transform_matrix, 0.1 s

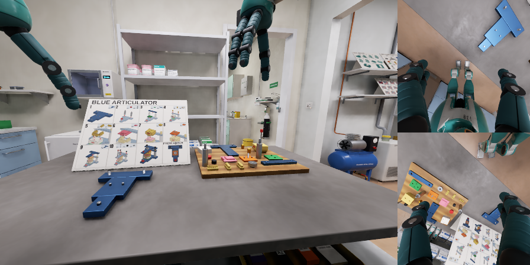R 304 -381 308, 0 0 -100, 0 100 0, 126, tips 0 -75 146, 12 74 147, -12 74 147. L 482 -8 231, 0 0 -100, 0 -100 0, 126, tips 0 75 145, 12 -74 147, -12 -74 147. Base. Head -46 9. Camera 172 -67 214, 69 -71 -16, -72 -70 0
right matrix: -1.000 0.001 -0.002 0.304 0.001 1.000 -0.001 -0.381 0.002 -0.001 -1.000 0.308; gripper: 0.126; thumb: 0.000 -0.075 0.146; index: 0.012 0.074 0.147; middle: -0.012 0.074 0.147
left matrix: 1.000 0.003 -0.002 0.482 0.003 -1.000 -0.002 -0.008 -0.002 0.002 -1.000 0.231; gripper: 0.126; thumb: 0.000 0.075 0.145; index: 0.012 -0.074 0.147; middle: -0.012 -0.074 0.147
base: 0.000 0.000 0.000
head: -0.800 0.160

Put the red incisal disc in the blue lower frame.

right matrix: -1.000 0.001 -0.001 0.303 0.001 1.000 0.000 -0.381 0.001 0.000 -1.000 0.309
left matrix: 1.000 0.003 -0.001 0.481 0.003 -1.000 -0.002 -0.008 -0.001 0.002 -1.000 0.232
base: 0.002 -0.003 0.000
